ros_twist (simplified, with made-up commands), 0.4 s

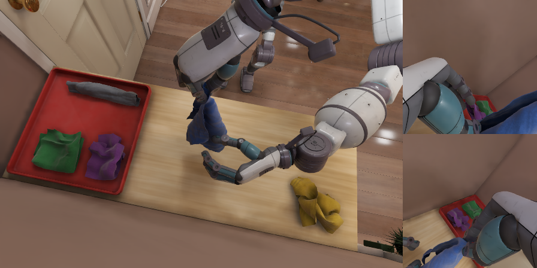R 766 -189 363, -1 0 -100, 41 -91 0, 0, tips 22 51 153, 31 65 156, 6 58 153. L 839 -146 188, -38 -90 -21, -92 39 0, 29, tips 22 -33 153, 29 -83 155, 6 -83 154. Base. Camera 980 -177 765, -29 -1 -96, -14 99 3

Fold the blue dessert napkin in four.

right_twist: {linear: {x: 0.000, y: 0.000, z: 0.000}, angular: {x: 0.00, y: 0.00, z: 0.00}}
right_gripper: {position: 0.000}
right_thumb: {thumb_x: 0.000, thumb_y: 0.000, thumb_z: 0.000}
right_index: {index_x: 0.000, index_y: 0.000, index_z: 0.000}
right_middle: {middle_x: 0.000, middle_y: 0.000, middle_z: 0.000}
left_twist: {linear: {x: -0.006, y: -0.017, z: 0.004}, angular: {x: 0.00, y: 0.00, z: 0.08}}
left_gripper: {position: 0.030}
left_thumb: {thumb_x: 0.000, thumb_y: 0.000, thumb_z: 0.000}
left_index: {index_x: 0.000, index_y: 0.000, index_z: 0.000}
left_middle: {middle_x: 0.000, middle_y: 0.000, middle_z: 0.000}
cmd_vel: {linear: {x: 0.000, y: 0.000}, angular: {z: 0.000}}
